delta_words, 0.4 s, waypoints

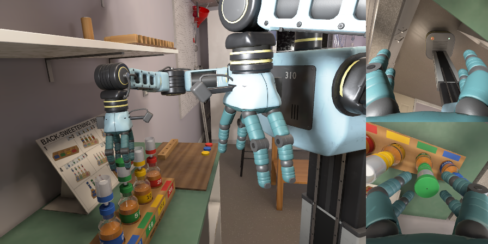R -177 246 589, 0 100 -7, 7 -7 -99, 46, tips 19 -32 131, 19 31 131, -19 31 131, -19 -31 131. L 98 154 351, 0 100 0, -26 0 96, 112, tips 19 66 131, 19 -66 131, -19 -66 131, -19 66 131. Base. Camera 485, -2 25 97, 100 6 0

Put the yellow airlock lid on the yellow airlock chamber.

R up 7 away 1 open 1t500500500i500501500m500501500r500499500 L right 0 B500500501
